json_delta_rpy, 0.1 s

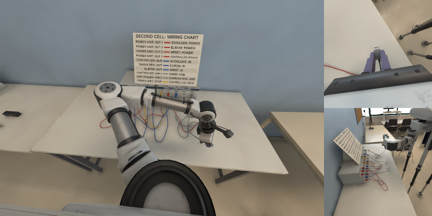R 498 -210 94, -13 -33 -94, -93 37 0, 16. Base. Head 5 49. Camera 248 7 624, 66 6 -75, 9 -100 0

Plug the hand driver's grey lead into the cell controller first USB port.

{"arm": {"position": {"x": 14.6, "y": 8.4, "z": 10.9}, "rotation": {"roll": 0.1, "pitch": 0.0, "yaw": 8.7}, "grip": 0.00}}
